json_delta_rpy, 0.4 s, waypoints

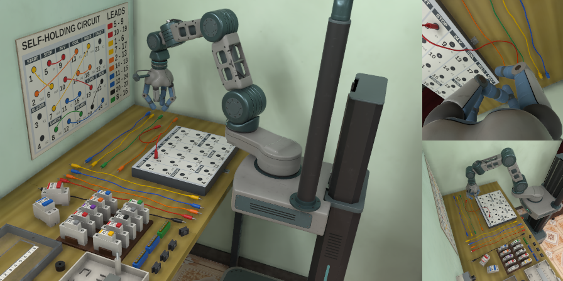R 585 -186 118, 0 1 -100, 19 -98 -1, 0, tips 0 28 121, 20 0 157, 0 45 158, -20 0 157. Base. Camera -161 1314 870, 29 -83 -47, -93 -36 6

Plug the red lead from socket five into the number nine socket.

{"arm": {"position": {"x": 35.0, "y": -81.5, "z": -9.4}, "rotation": {"roll": -0.1, "pitch": 0.0, "yaw": -23.6}, "thumb": {"thumb_x": 0.0, "thumb_y": 0.3, "thumb_z": -0.4}, "index": {"index_x": -0.1, "index_y": 0.0, "index_z": 0.0}, "middle": {"middle_x": 0.0, "middle_y": 0.1, "middle_z": -0.1}, "ring": {"ring_x": 0.1, "ring_y": 0.0, "ring_z": 0.0}}, "base": {"forward": 0.2, "left": 0.0, "turn_left": 0.1}}
